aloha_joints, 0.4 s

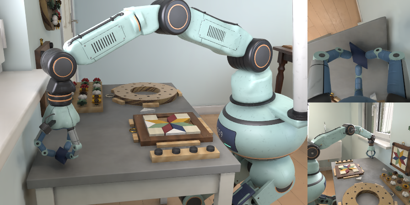R joints -16 52 52 -4 64 71, 626 184 31, 3 -1 -100, 60 -80 2, 37, tips 0 -27 133, 23 13 133, -23 13 132. Torso joints 167. Base. Camera 597 993 443, -26 -91 -32, -96 27 1
[-0.282, 0.911, 0.899, -0.075, 1.116, 1.240, 0.26, 0.000, -0.027, 0.133, 0.023, 0.013, 0.133, -0.023, 0.013, 0.132, 0.167, 0.000, 0.000, 0.000]

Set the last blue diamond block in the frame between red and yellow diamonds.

[-0.253, 0.637, 1.340, -0.074, 0.945, 1.189, 0.16, 0.000, -0.024, 0.132, 0.018, 0.010, 0.131, -0.019, 0.012, 0.131, 0.167, 0.000, 0.000, 0.000]
